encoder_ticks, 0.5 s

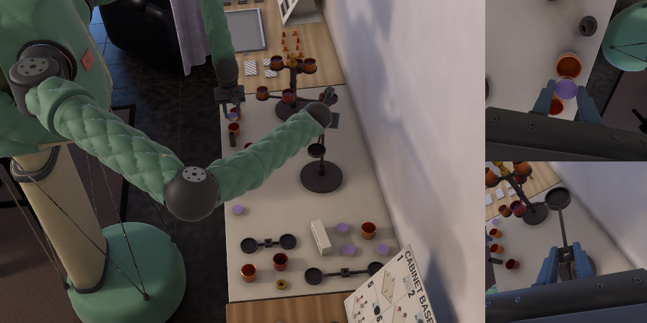R joints 86 47 -102 98 -70 32 -37, 873 -116 272, 23 69 -69, 95 -32 0, 24. L joints 79 48 -115 123 -117 67 -8, 577 181 78, 0 0 -100, -100 0 0, 36. Torso joints 848. Base. Camera 634 -1354 1397, -2 70 -72, 100 -6 -8
3024,2585,889,3162,1256,2416,1632,24,2951,2596,734,3442,712,2806,1959,36,848,0,0,2048

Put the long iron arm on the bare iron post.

2980,2577,906,3136,1274,2417,1573,1,2927,2563,738,3420,696,2802,1978,0,848,0,0,2048
